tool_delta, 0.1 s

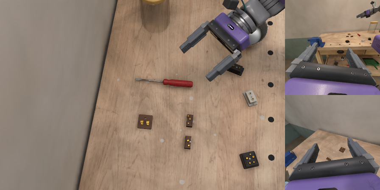R 83 694 368, -77 31 -55, -55 10 83, 94. L 715 753 -28, -100 7 3, 5 28 96, 94. Camera 970, -7 92 38, 100 8 0

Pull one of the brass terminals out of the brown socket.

R474509536492484506487
